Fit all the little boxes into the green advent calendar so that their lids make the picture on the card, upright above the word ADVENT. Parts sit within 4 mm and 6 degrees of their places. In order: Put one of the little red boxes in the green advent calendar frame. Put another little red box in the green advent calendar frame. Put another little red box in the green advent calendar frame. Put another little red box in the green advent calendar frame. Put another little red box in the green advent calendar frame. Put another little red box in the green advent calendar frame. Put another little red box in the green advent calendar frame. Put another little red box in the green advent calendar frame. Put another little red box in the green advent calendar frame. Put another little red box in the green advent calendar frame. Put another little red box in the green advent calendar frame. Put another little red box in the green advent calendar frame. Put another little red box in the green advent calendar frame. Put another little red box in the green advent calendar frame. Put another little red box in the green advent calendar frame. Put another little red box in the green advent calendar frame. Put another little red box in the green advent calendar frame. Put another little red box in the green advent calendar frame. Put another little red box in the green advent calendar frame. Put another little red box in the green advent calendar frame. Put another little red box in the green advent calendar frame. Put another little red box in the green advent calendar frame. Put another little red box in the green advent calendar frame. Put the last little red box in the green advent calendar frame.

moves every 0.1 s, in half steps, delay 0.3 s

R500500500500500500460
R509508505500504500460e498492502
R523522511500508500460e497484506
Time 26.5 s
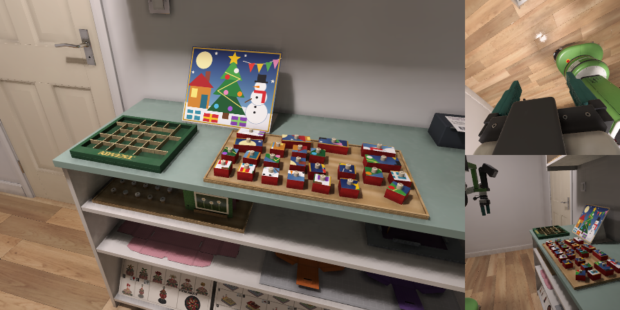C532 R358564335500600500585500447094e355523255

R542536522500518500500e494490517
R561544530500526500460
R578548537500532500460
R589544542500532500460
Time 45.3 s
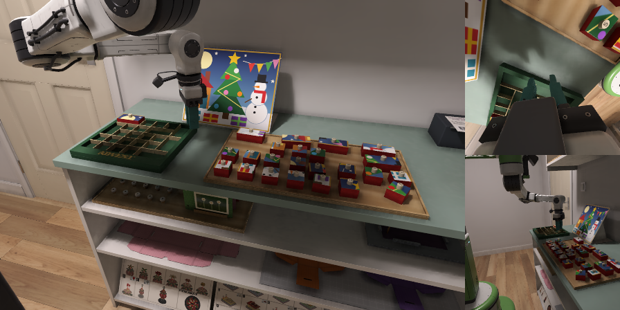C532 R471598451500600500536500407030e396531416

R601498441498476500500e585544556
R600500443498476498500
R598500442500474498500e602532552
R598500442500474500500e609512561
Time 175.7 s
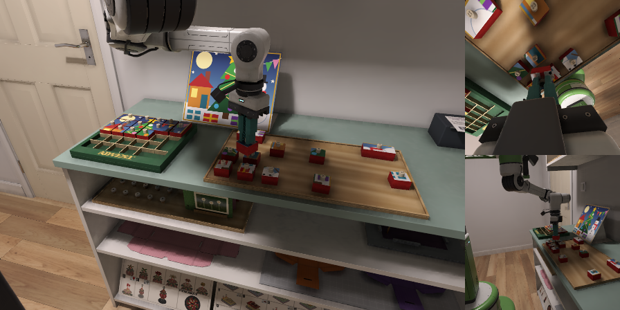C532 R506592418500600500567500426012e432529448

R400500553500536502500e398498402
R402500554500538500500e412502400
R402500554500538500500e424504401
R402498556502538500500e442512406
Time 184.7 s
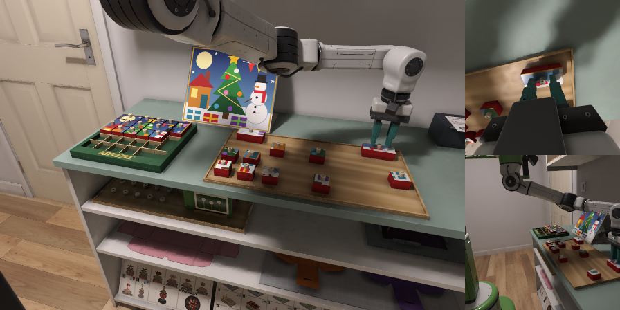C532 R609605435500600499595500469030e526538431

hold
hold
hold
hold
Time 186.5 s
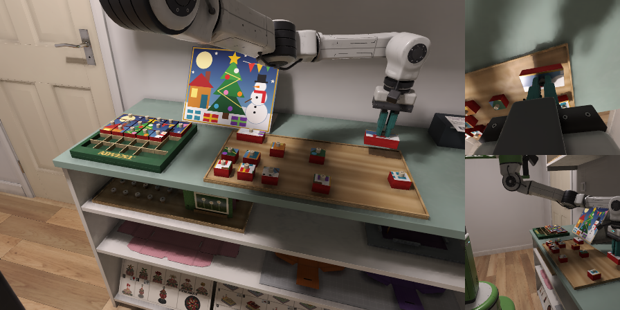C532 R607595435500600500593500462012e524534435

R392498506498526500500e398520541
R388500507498526502500e395520534
R388500507500526502500e396516527
R390502506500526502500e396514521
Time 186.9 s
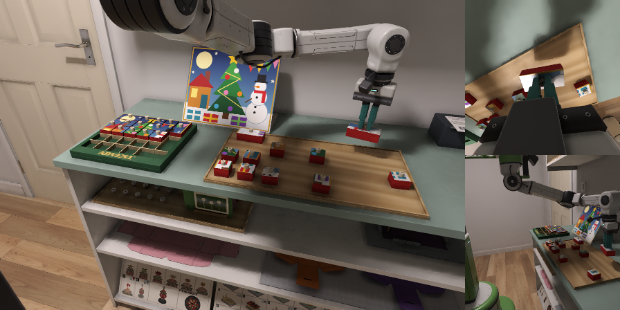C532 R592591436500600501584500445012e509536444

R388500505498526502500e395510514
R388500507498526502500e392506510
R388500507500526502500
R390500508500526502500
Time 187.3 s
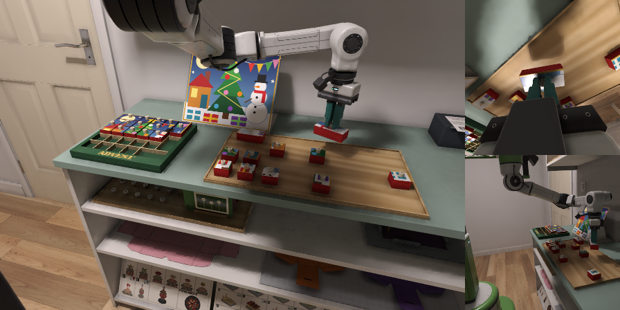C532 R568591438501600501572500430012e486540450

R390500508500526502500
R388500507500526500500e387488485
R388500507500526500500
R388500507498526502500
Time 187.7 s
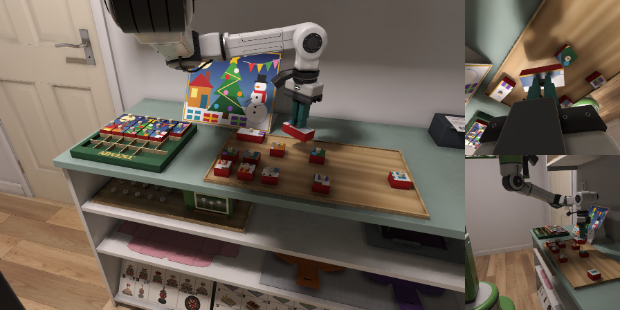C532 R544591440500600500557500418012e463541451

R388500505498526502500
R390500508500524502500
R390500508500524500500e392470447
R390498508500526502500
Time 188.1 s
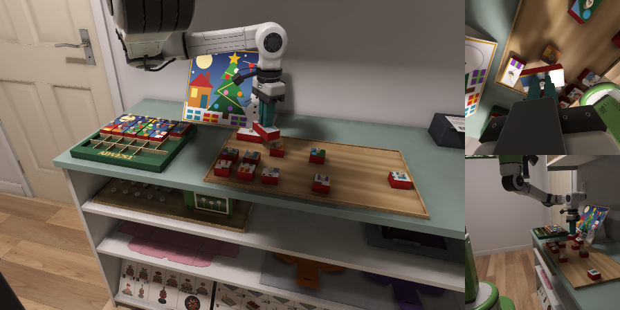C532 R521592441501600500540500408012e438539446

R390498508500526502500
R390500508500526500500
R388500507500526500500
R390500506500526500500
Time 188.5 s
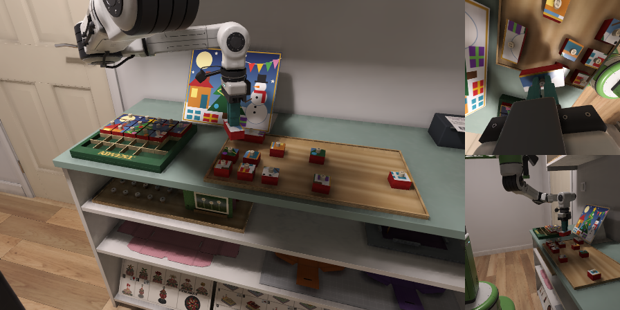C532 R497592443500600500522500402012e415533435

R392502506500526500500
R398506507500526502500e444462422
R410510506500526502500e458468434
R431510505500526500500e471476448
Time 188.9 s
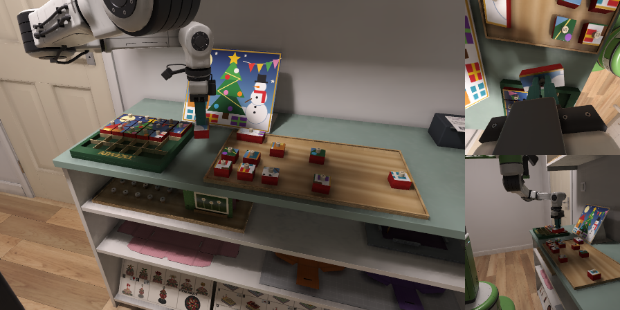C532 R473592444500600500503500400012e395526417

R449510503500524500500
R469508502500520500500
R484506500500514500500
R494502501500508500500
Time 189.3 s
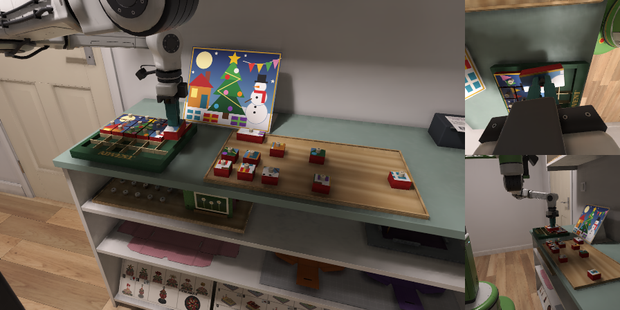C532 R454594446500600500483500401012e386520403

R498500500
hold
hold
hold
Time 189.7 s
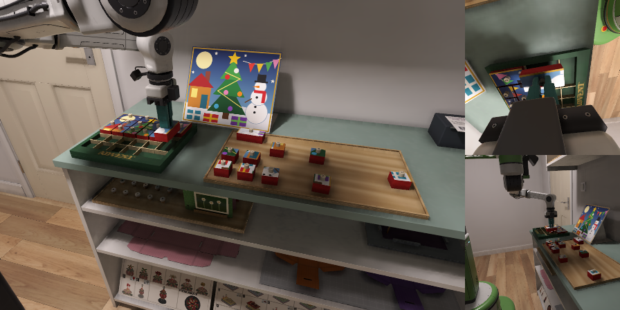C532 R450595446500600500473500404012e384518399

R500510502
R498520502
R498526500
R498526500
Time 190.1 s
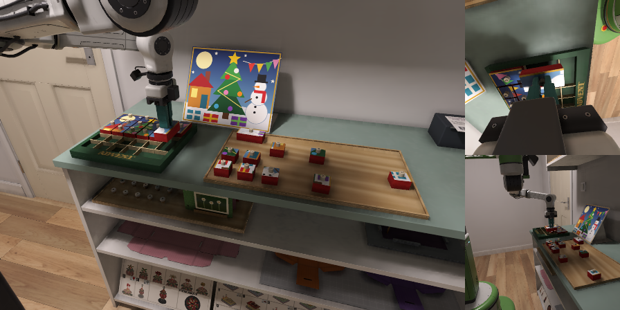C532 R450595446500600500472500404012e384518399

R498524500
R500522500
R500520498
R500518500
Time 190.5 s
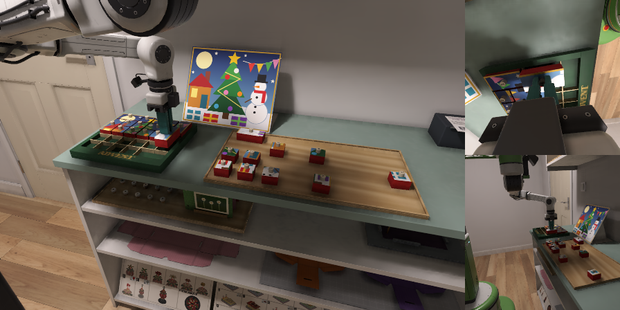C532 R449601446500600500472500404012e384521399

R500514500
R500508500
R500504500
hold
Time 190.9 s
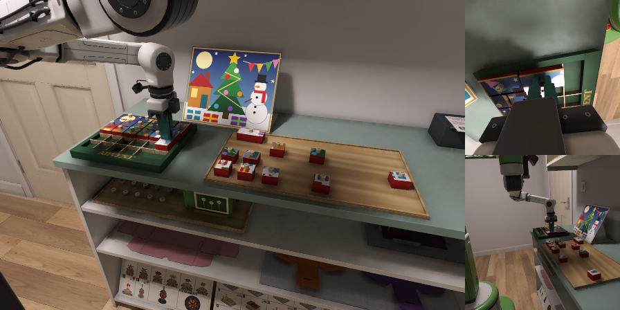C532 R449605446500600500472500404012e385524399

hold
hold
R500500500500502500510
R500500500500502500507
R500498500500500500500
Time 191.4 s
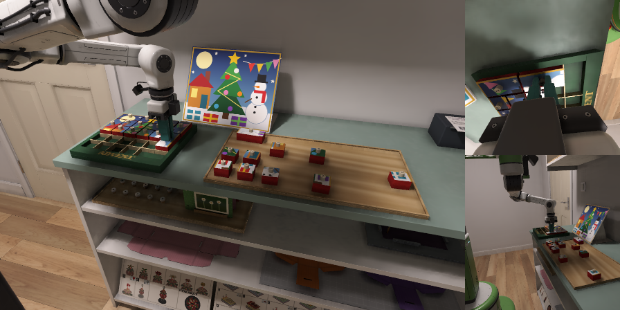C532 R449606446500600500472500404012e385525399

hold
hold
hold
R500492498500500500511
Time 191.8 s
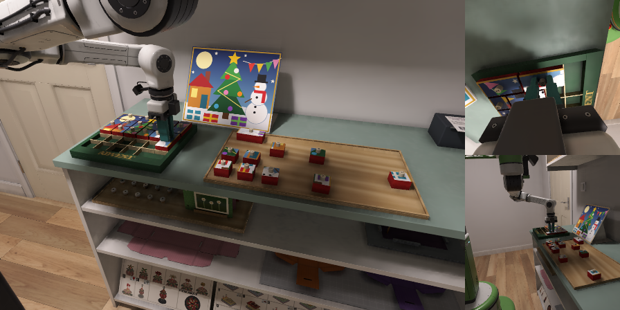C532 R449606446500600500472500404022e385525399

R500480498
R508470499
R524466499
R547470496
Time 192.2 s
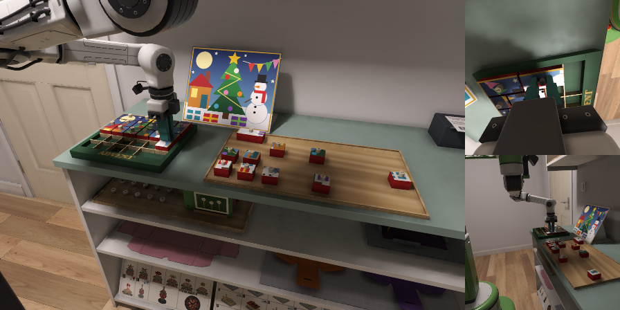C532 R449605446500600500472500404019e385524399

R567480495500498500500
R586488493
R598496491e550520581
R604498490
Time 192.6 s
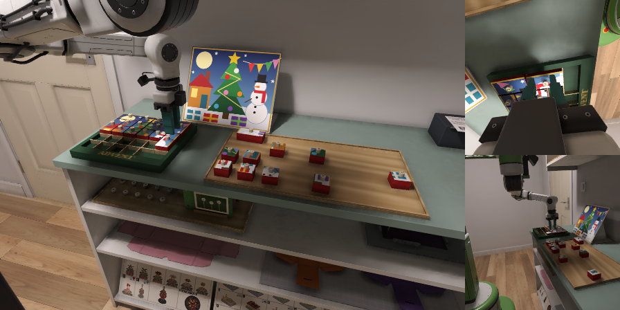C532 R456598446500600500472500404030e386522403

R606500490
R606500490
R606500490500498500500
R604498492
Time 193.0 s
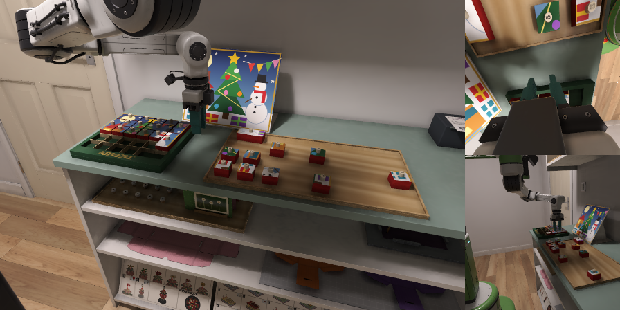C532 R477597444500600500473500404030e396526419

R604500490
R606500490
R606504490
R600506491e601516542
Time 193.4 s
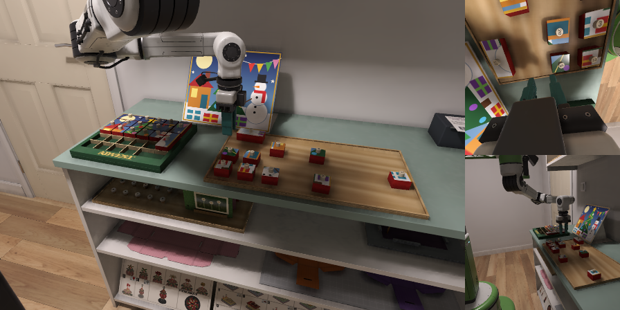C532 R500597442500600500474500404030e415533435

R592510492e593512532
R578512492500498498500e578512520
R559512494
R539510497
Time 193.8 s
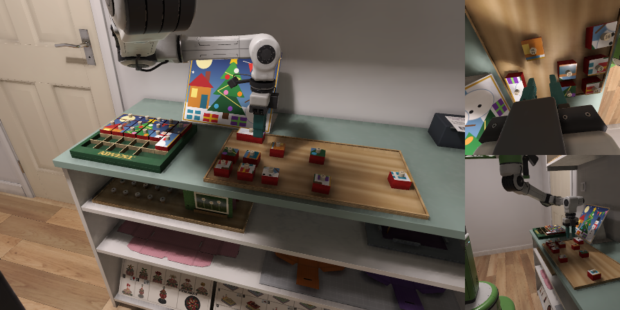C532 R522599440499600500474499404030e437538446

R522508499
R510506499
hold
hold
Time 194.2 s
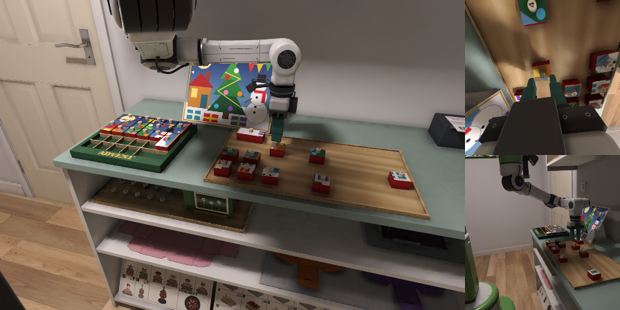C532 R533601438500600500475500403030e450541449

hold
R500514498
R501526496
R500524498
R502514500500500500470
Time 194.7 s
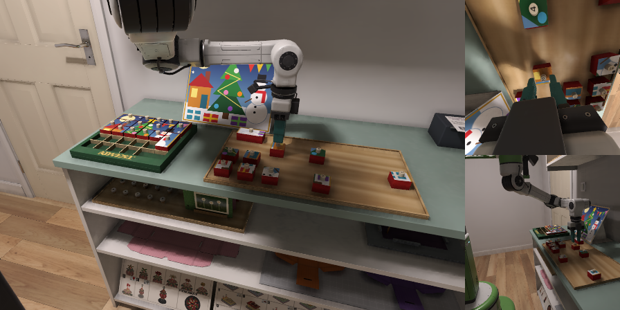C532 R534602438500600500475500403030e452541449

R502508498
R500504498
hold
R500500500
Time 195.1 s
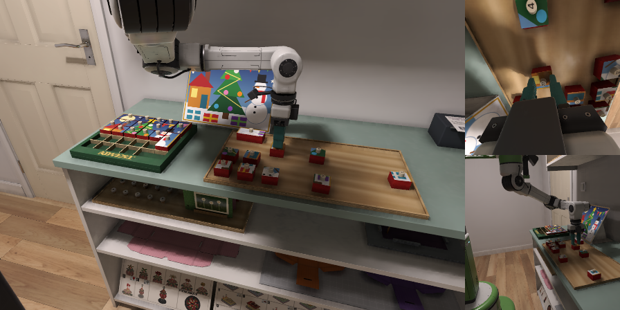C532 R534606438500600500475500403030e452544448

hold
hold
hold
hold
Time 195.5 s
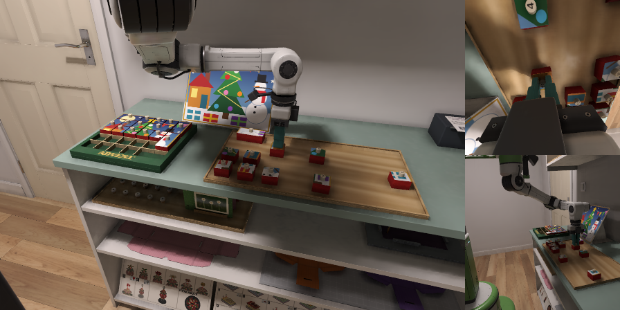C532 R534607438500600500474500403013e452544448

R500482500
R500464500
R500452500
R496448499
R486450502
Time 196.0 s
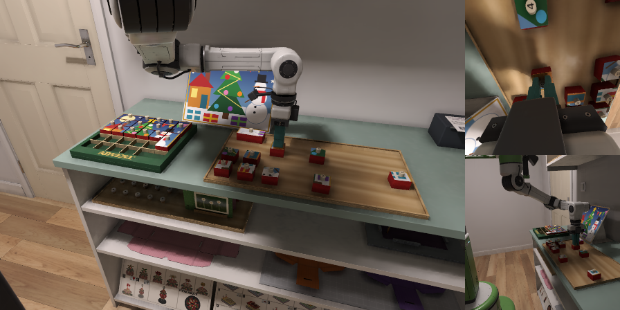C532 R534606438500600500474500403012e452543448

R467460504
R445474507e444478495
R422486510
R406494512
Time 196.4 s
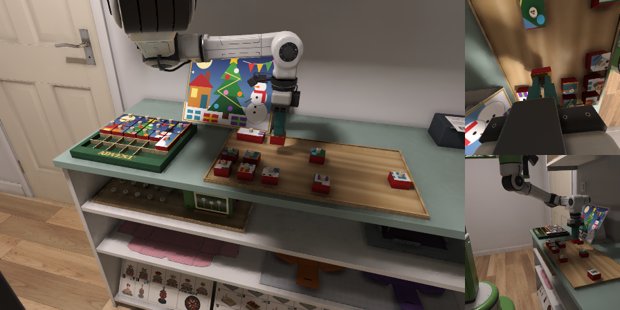C532 R533595438500600500474500403012e451539450

R399496513
R395500512500502502500
R393500512
R393500512e401470438
